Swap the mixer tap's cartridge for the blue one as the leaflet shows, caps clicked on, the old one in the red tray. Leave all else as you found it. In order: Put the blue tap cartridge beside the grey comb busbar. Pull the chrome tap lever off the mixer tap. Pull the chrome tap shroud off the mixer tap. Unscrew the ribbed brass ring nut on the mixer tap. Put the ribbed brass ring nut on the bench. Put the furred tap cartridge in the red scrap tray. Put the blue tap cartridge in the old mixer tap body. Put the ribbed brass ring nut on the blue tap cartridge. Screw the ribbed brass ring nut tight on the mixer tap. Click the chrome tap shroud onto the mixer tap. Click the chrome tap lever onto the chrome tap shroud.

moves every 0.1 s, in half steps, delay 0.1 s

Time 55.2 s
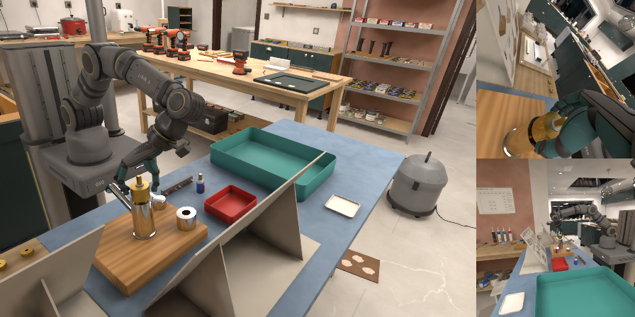C528 R447598390499600500402499482046t513510605i520569606m505569605e412541448

R500500500500502500500
hold
hold
R498500499500498500500t500501500i500499500m500499500
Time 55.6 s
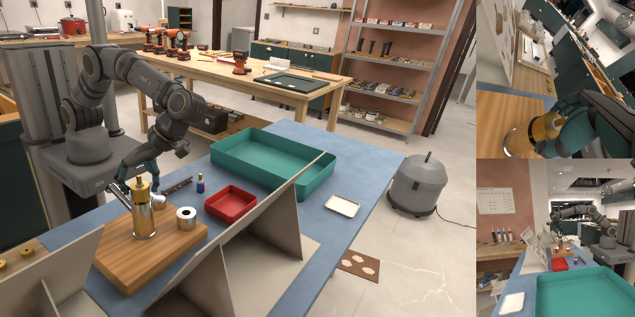C528 R447598391499600500401499484046t513510605i520569606m505569605e413542447

Rt500505500i500495500m500495500
R498498499500496500500
R500498500500496500500i500495500m500495500
R500498500500492500500t500504500i500494500m500495500
R500500500500488500500t500499500i500498500m500498500
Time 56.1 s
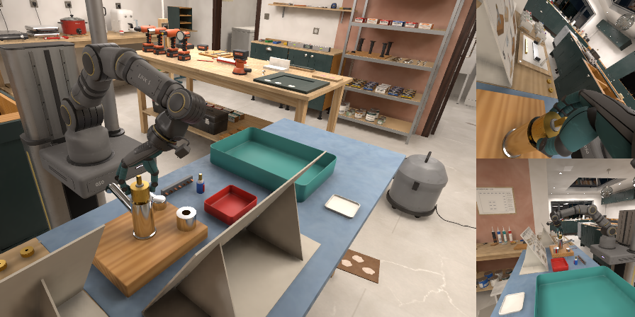C528 R447597391499600500402499482038t513514605i520564606m505564605e413541448

R500500500500466500500t501516497i499492499m500493498
R500500500500440500500t502532490i498485496m499486495
R501498498500408500500t504542482i497478493m499480492
R500498500500384500500
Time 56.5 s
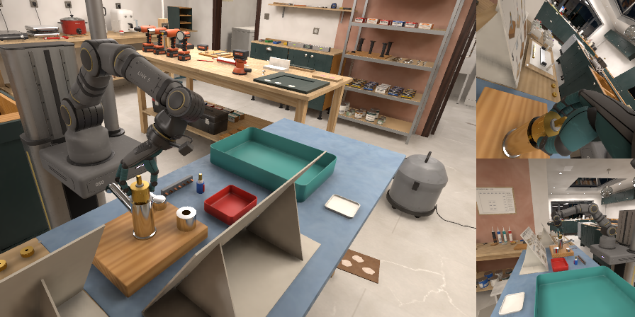C528 R447598390499600500408499460033t514516604i520562606m505562605e408536452

R498498499500370500500i498477493m500479492
R498498499500362500500t502534487i499481494m501482494
R498498499500362500500t501531489i499482495m501484495
R500498500500364500500t500525492i498486496m500487496
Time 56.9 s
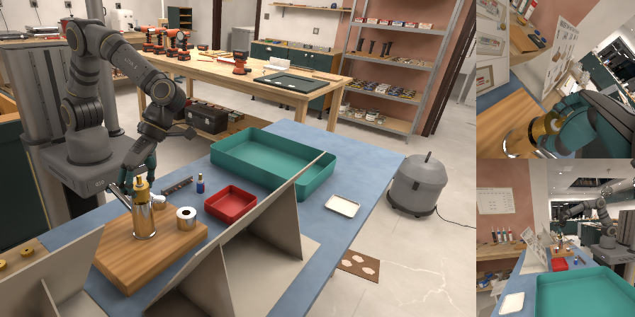C528 R447598391500600500459499409032t514517605i521561605m505562605e394526462

R500500500500374500500t499518495i498490498m499491497
R500500500500386500500t499513497i498492499m499493498
R498500499500398500500t499509498i499494499m500494499
R498500499501406498500t500511498i499492498m500492498
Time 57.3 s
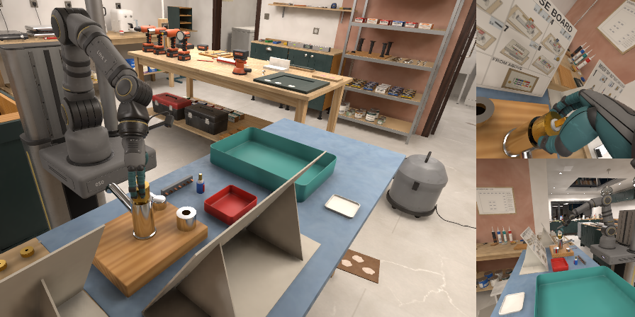C528 R447598391499600500522500403033t513516604i520562606m505563605e386523467

R499500498501410498500t500517496i499488497m500489497
R499500498501412498500t501527492i498484496m500484495
R499498498500404500500t503535486i498479494m500480492
R499498498502396499500t503537485i498479494m500480492
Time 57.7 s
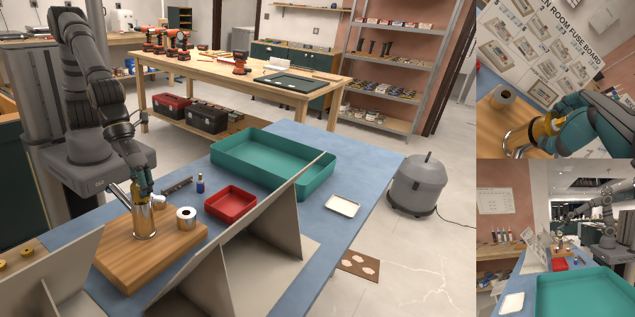C528 R447598391499600499569500428033t513516604i520562605m505563605e384523467

R501498498502382499500t503536486
R501498498503372497500t502534487m499481493e506530405
R501498498502364499500t502531489i497483495m499483494
R501498498502362499500t502526492i497486497m499486496
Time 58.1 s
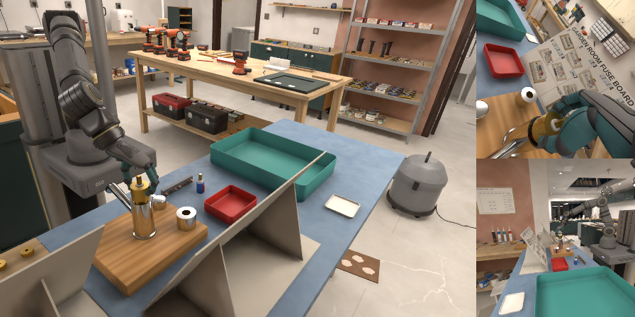C528 R447598391499600499599501483032t513517604i521561605m506562605e385526457

R501498498502360499500t501520495i498490498m499490497
R501498498502360499500t501515497i498492499m499492498
R501498498504376499500t500512498i499493499m500493499
R501500498504400501500t499511498i499494499m500494499
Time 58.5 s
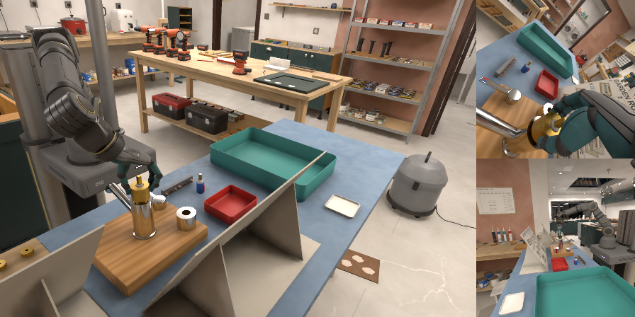C528 R447597391501600499574500567033t514515605i520562606m505562605e390539435

R499500498502434501500t498513497i499493498
Rt499519496i499490498m500491497
Rt499525493i499487497m500488496
Rt501531489i498483495m500484494
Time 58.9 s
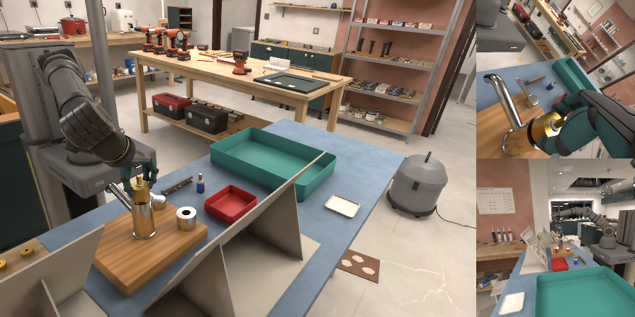C528 R447597391501600500546500589034t514515604i520562605m505562606e394545431

Rt501532489i498483495
hold
Rt500522494i498488497m499489496
R501498498502506501500t500507499i499497500m500497499
R501498498500514500500t500499500i500501500m500501500
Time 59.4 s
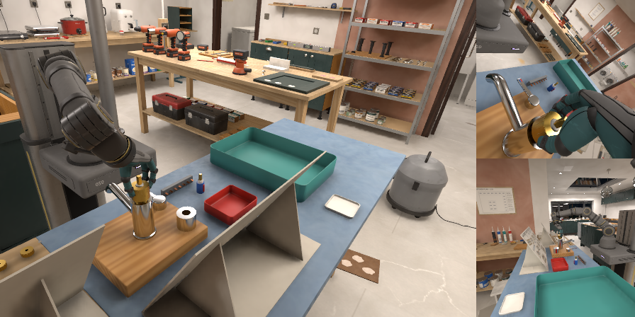C528 R447597391501600500545500589032t514516605i521561605m506562605e394545430

R501498498500526500500t500499500i500501500m500501500
R500500500500540500500t500498500i500502500m500501500
R500500500500558500500t500498500i500502500m500502500
R500500500500578500500t500495500i500505500m500505500
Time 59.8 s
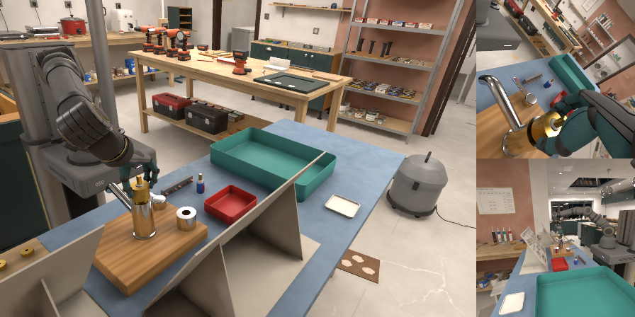C528 R447597390501600500555500583037t513514605i521564606m505564606e393543432

R500498500500606500500
R500498500500628500500t500497500i499503500
R499498502500642500500
R498498499500646500500
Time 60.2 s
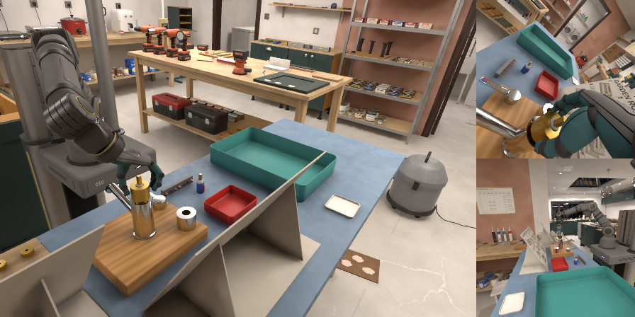C528 R447597390500600500594500533046t513510605i520568606m505569606e386530447

R498500499500642500500
R498500499498636499500
R500498500498620499500
R502498501498604499500
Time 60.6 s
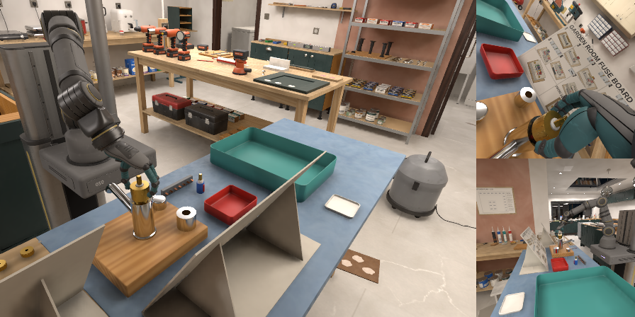C528 R447598390499600501592501462046t513510605i520568606m505569606e384524461

R504496501498592499500
R504498499498590499500
R504498499498590499500
R503498497498594499500
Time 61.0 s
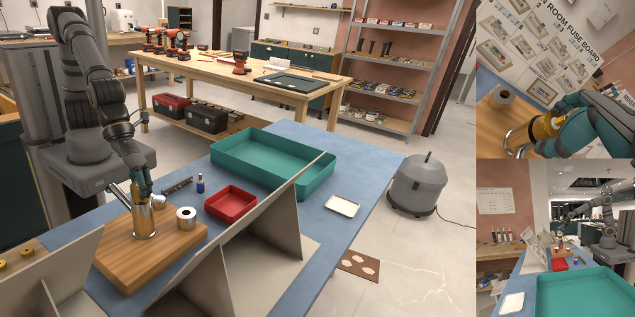C528 R447597391500600501551501414046t513510605i520568606m505569606e384523468

R501498496498602501500
R501498496498620501500
R501498496498636501500
R501498496498646501500
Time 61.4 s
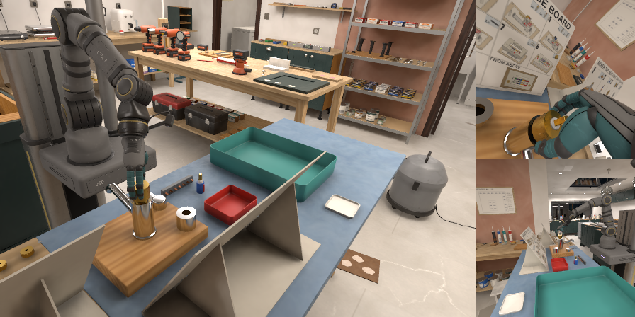C528 R447597391500600501493501400046t513510605i520568606m505569606e391525464

R501498498498650501500
R500500500499650502500
R501502502499640502500
R501502502501616502500
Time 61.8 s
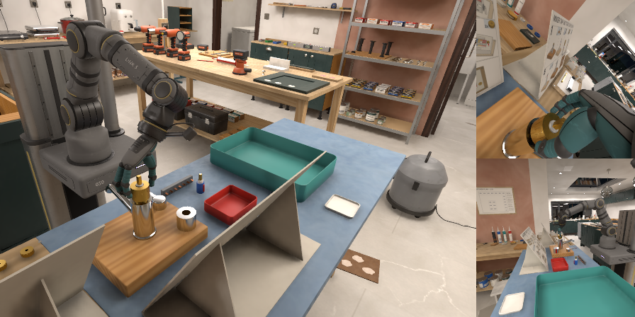C528 R447597390500600499427500432046t513510605i520568606m505569606e403531456

R501502502501582502500
R499502502502546501500
hold
hold
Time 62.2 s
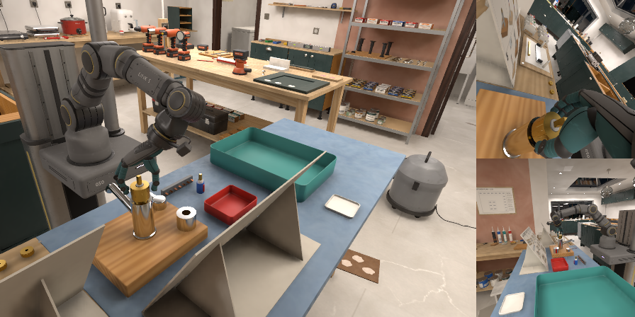C528 R447597391499600500402499482046t513510605i520568606m505569606e413541448

hold
Rt499502500i500498500m500498500
R501498498500498500500t499506500i500495500m500495500
R501498498500496500500m500495500
R501498498500494500500t500505500i500495500m500494500
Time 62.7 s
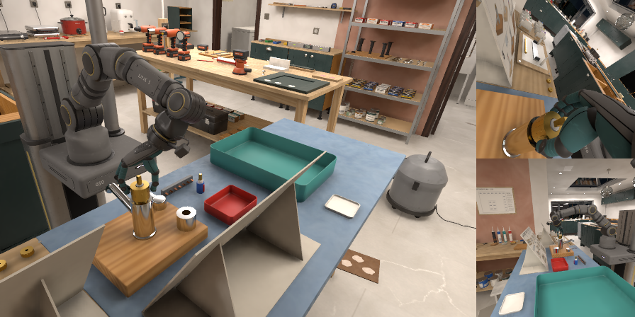C528 R447597390499600500402499482038t512514605i520565606m505565606e413541448

R500500500500494500500t500505500i500495500m500494500
R500500500500488500500t501507499i500496499m500496499
R500500500500468500500t502524493i499489497m500489496
R500500500500440500500t504538484i498481494m499482492
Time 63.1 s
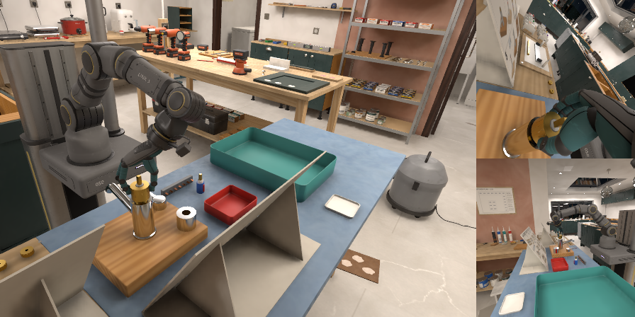C528 R447597390499600500402499478035t513515605i520563605m505563606e412541448

R500498500500408500500t504541482i498479494m499480492e442444541
R498498499500384500500t504541481i497477493m499478491
R498498499500368500500t504539483i497478494m500479492
R498498499500362500500t503535486i498481495m501482494
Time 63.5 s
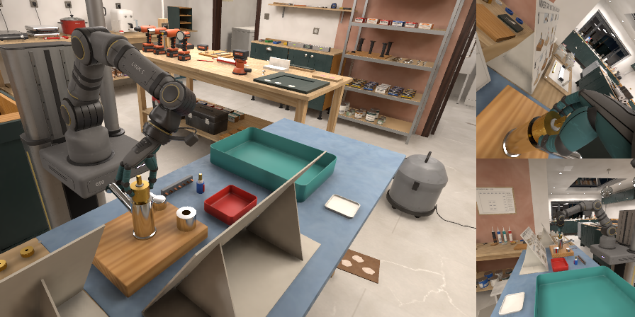C528 R447597391500600500427500432031t513517604i520562605m504562605e405533454

R498498499500362500500t501529490i499485496m501486495
R498500499500364500500t500521494i499489498m501490497
R500500500500374500500t499515497i499492499m500492498
R500500500500386500500t499511498i499494499m500494499
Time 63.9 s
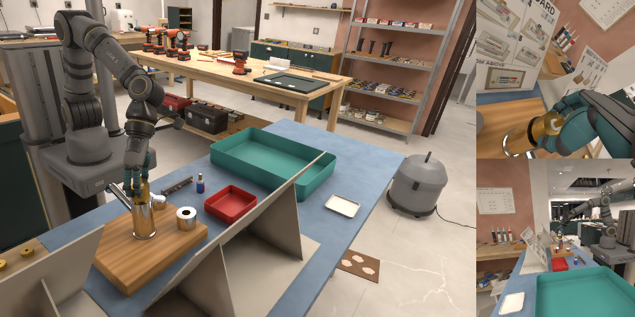C528 R447597391500600500507500400033t513517604i520562605m505563605e388524466

R500500500500398500500t499508499i499495499m500495499
R499500498500404500500t499509498i499494499m500494498
R499500498501408498500t500515496i499491498m500491497
R499500498501408498500t502524493i498486497m500486496
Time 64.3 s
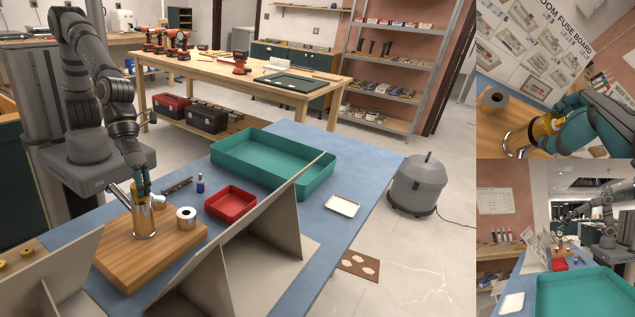C528 R447597391499600500555500416034t512517604i520563605m505564605e384523468

R499500498501400498500t503534488i498481495m500481494
R501498498501390498500t504537484i498478493m500479492
R501498496502378499500t503536485i498479494
R502498499503368497500t503534487i497480495m500481493
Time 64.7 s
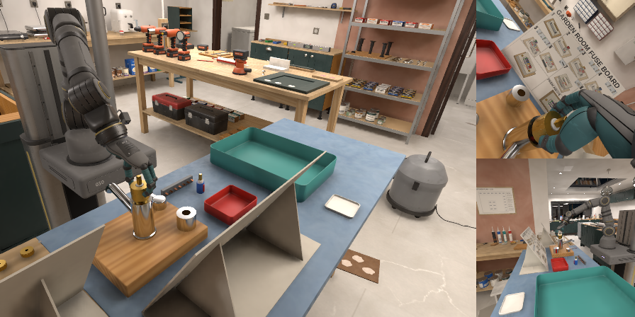C528 R447597391499600499595501468032t512518604i522562605m505563605e384525461

R502498499502362499500t502530489i497483496m500484494
R502498499502360499500t502525492i497486497m500486496
R502500499502360499500t502519495i498490498m500490497
R501500498504362499500t502514497i498493499m500493498
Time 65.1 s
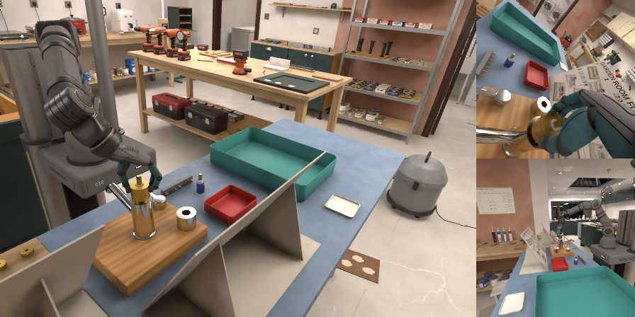C528 R447597391500600499589501546033t512516605i521561605m506562605e388533443

R501500498504382499500t501510498i498495499m500495499
R501500498502406501500t500509498i499496499m500496499
R500500500502442501500t499512498i499494499m500494499
Rt500519496i499490498m500491497
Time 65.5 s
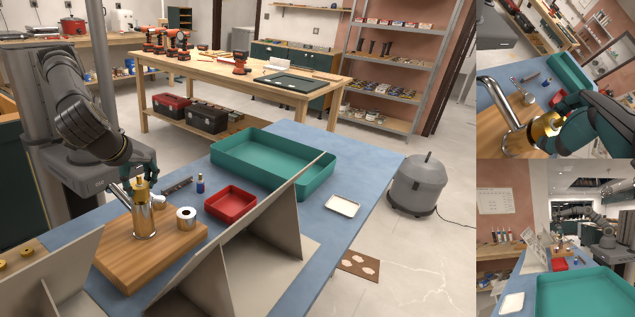C528 R447597390501600500548500588034t513516604i520562605m506563605e394544431

Rt501529491i498485496m499486495
Rt502535487i497481495m499483494
R500498500i497482495
hold
Rt501521494i499489498m500490497
R500498500500506500500t500504500i500498500m500498500
R500498500500516500500t500499500i500501500m500501500
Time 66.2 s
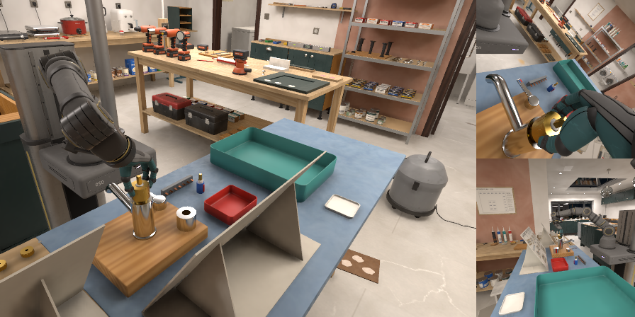C528 R447597390500600500545499589032t513517604i520562605m505562605e395545431

R500500500500530500500t500499500i500501500m500501500
R500500500500544500500t500499500i500502500m500502500
R500500500500562500500t501498500i500502500m500503500
R500498500500584500500t501495500i500506500m500506500
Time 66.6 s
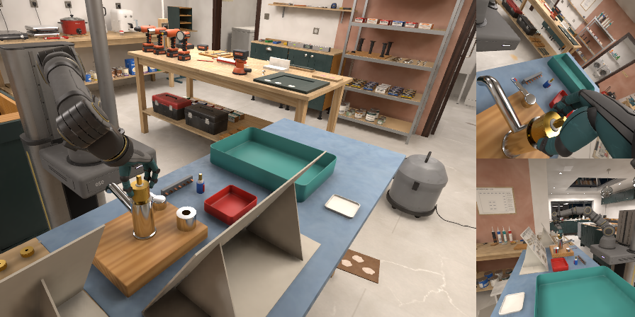C528 R447597391500600500560499580038t512514605i520564606m505564606e392541434

R500498500500610500500t501495500i500505500m500504500
R498498499500632500500t500497500i500503500
R498498499500644500500t500499500
R498500499498646499500
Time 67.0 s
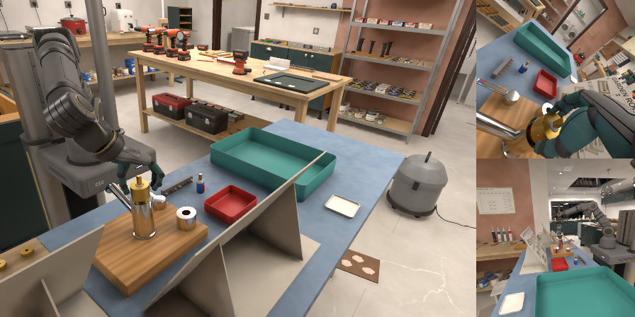C528 R447597391500600500596500529047t513509605i520569606m505569606e386529449

R498500499498640499500t500501500
R500500500498632499500
R500498500498616499500
R502496499498602499500
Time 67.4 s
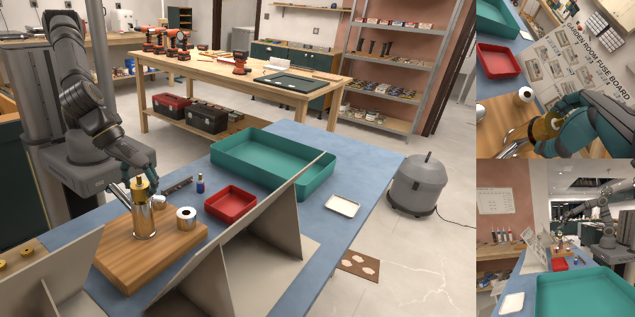C528 R447597391499600500591501459046t513510605i520569606m505569606e384524462

R504496499498592499500
R504498499498590499500
R504498499498590499500
R503498497498594499500
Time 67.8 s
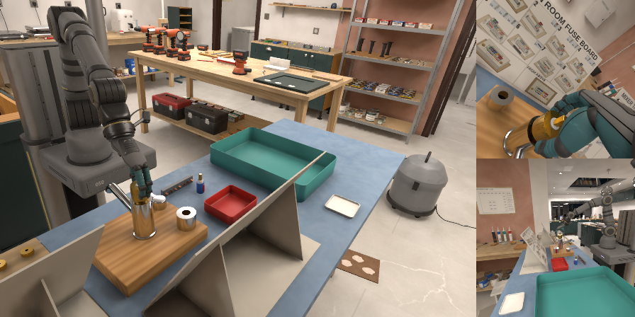C528 R447597391500600501554501416046t513510605i520569606m505569606e384523468

R501498496498606501500
R501498496498624501500
R501498496498638501500
R501498496498646501500
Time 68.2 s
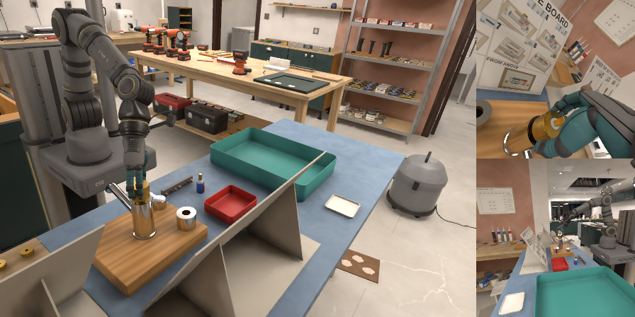C528 R447597391500600501499501400046t513510605i520569606m505569606e389524466

R501500498499650502500
R500500500499650502500e594572423
R499502502501636502500
R501502502501610502500
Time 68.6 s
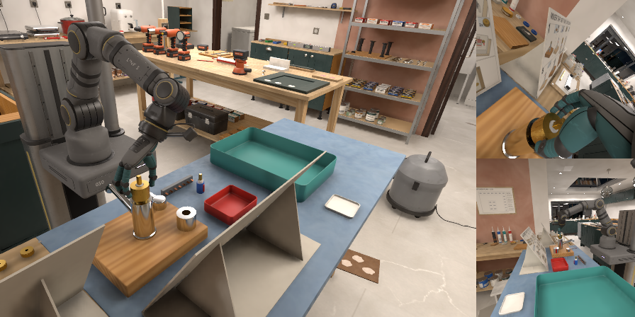C528 R447597390500600499418500443046t513510605i520569606m505569606e407535452

R499502502502576501500
hold
hold
hold
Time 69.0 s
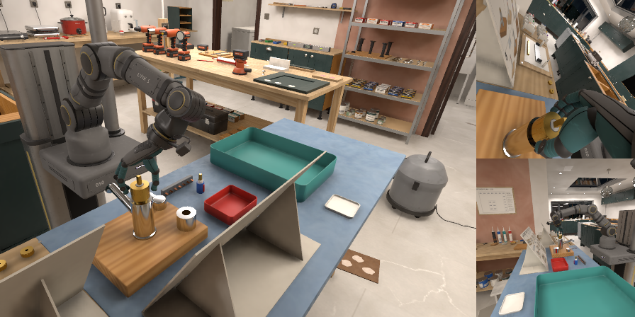C528 R447597390500600500402500481046t513510605i520569606m505569606e412541447

hold
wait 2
Rt499505500i500495500m500495500
R500500500500498500500
Ri500495500m500495500
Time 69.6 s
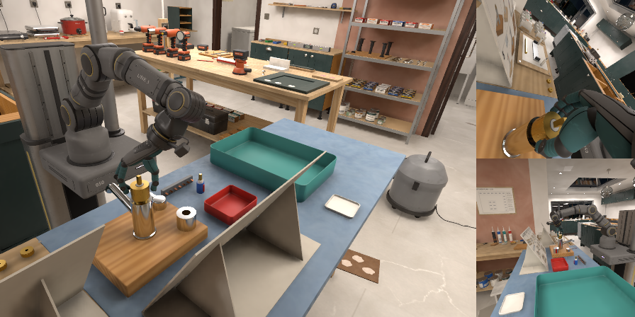C528 R447597391500600500402500483042t513512605i520567606m505566606e412542447

R500500500500496500500t500504500i500494500m500495500
R500498500500494500500t500505500
R500498500500488500500t501508499i499496499m500496499
R500498500500466500500t502525493i498488497m500489496
